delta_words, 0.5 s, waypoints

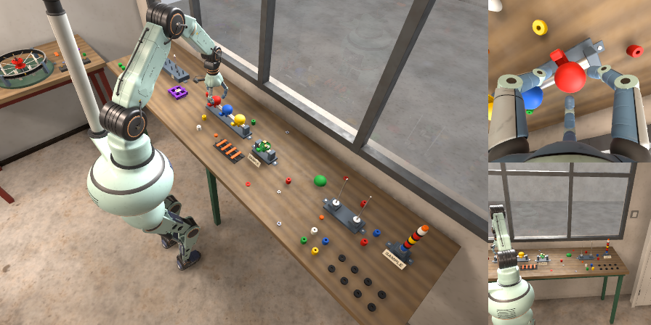R -148 925 1232, 0 100 1, 32 -1 95, 62, tips 0 -39 147, 34 19 146, -34 20 147. Base. Camera 1021, 0 76 64, 100 0 0

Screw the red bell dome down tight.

R down 6 ccw 17 close 1t500501500i500500500m500500500 B500500500
